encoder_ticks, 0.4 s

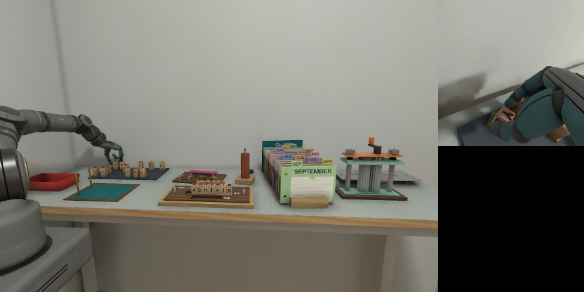R joints -49 69 -66 60 30 52 74, 662 117 38, 23 13 -97, 50 -87 0, 14, tips 13 21 105, 13 58 105, 5 36 62. Torso joints 441. Base. Camera -308 -474 292, 98 12 -18, 12 -99 -2
1486,2829,1298,2728,2386,2644,2889,14,13,21,105,13,58,105,5,36,62,441,0,0,2048

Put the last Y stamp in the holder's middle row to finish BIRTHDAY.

1486,2829,1298,2728,2386,2644,2889,3,13,29,105,13,51,106,5,36,62,441,0,0,2048
